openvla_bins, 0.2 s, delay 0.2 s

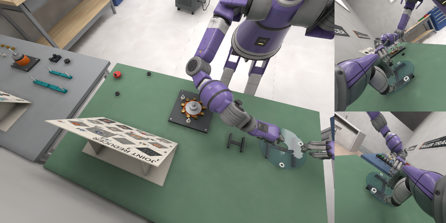R 418 114 631, 46 55 69, 81 6 -58, 27, tips 15 26 124, 23 68 125, 7 68 125, -10 41 66. L 559 157 595, -32 31 89, 87 46 15, 27, tips 15 -26 124, 24 -68 126, 7 -67 125, -10 -40 66. Base. Camera 696, -8 -48 -88

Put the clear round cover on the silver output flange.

125 132 138 128 128 128 71 128 128 128 128 128 128 128 128 128 128 128 128 133 134 135 128 128 128 71 128 128 128 128 128 128 128 128 128 128 128 128 128 128 128
